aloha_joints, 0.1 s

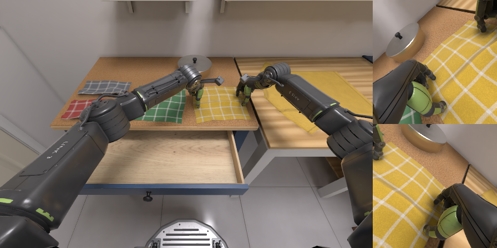R joints 68 37 -64 62 -114 55 -167, 667 -261 815, -2 8 -100, 98 17 0, 34, tips 15 13 124, 15 80 126, 6 43 74, -10 40 66, -21 39 60. L joints 75 -1 -78 49 49 -58 46, 653 -63 815, -2 -9 -100, -98 18 0, 35, tips 15 -12 124, 15 -81 125, 6 -43 74, -10 -40 66, -21 -39 60. Torso joints 342. Base. Head 0 50. Camera 99 -2 1306, 64 0 -77, 0 -100 0
[1.304, -0.015, -1.358, 0.854, 0.852, -1.008, 0.800, 0.37, 0.015, -0.012, 0.124, 0.015, -0.081, 0.125, 0.006, -0.043, 0.074, -0.010, -0.040, 0.066, -0.021, -0.039, 0.060, 1.180, 0.644, -1.119, 1.082, -1.996, 0.956, -2.909, 0.36, 0.015, 0.013, 0.124, 0.015, 0.080, 0.126, 0.006, 0.043, 0.074, -0.010, 0.040, 0.066, -0.021, 0.039, 0.060, 0.342, 0.000, 0.000, 0.000, -0.002, 0.874]

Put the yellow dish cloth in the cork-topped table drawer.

[1.300, -0.017, -1.360, 0.848, 0.852, -1.004, 0.798, 0.35, 0.015, -0.015, 0.125, 0.015, -0.079, 0.125, 0.006, -0.043, 0.075, -0.010, -0.040, 0.066, -0.021, -0.039, 0.060, 1.179, 0.640, -1.121, 1.072, -1.993, 0.959, -2.915, 0.35, 0.015, 0.015, 0.124, 0.015, 0.079, 0.125, 0.006, 0.043, 0.074, -0.010, 0.040, 0.065, -0.021, 0.039, 0.060, 0.342, 0.000, 0.000, 0.000, -0.004, 0.874]
